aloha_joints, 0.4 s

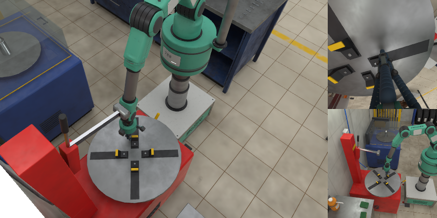R joints -10 37 53 74 -1 15 30, 650 102 706, 1 0 -100, -35 -94 0, 2. Torso joints 256. Camera 1119 681 2170, -45 -32 -84, -66 75 6
[-0.166, 0.647, 0.918, 1.299, -0.012, 0.266, 0.531, 0.01, 0.256]

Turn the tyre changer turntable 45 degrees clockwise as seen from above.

[-0.210, 0.622, 0.938, 1.338, 0.012, 0.244, 0.826, 0.00, 0.256]
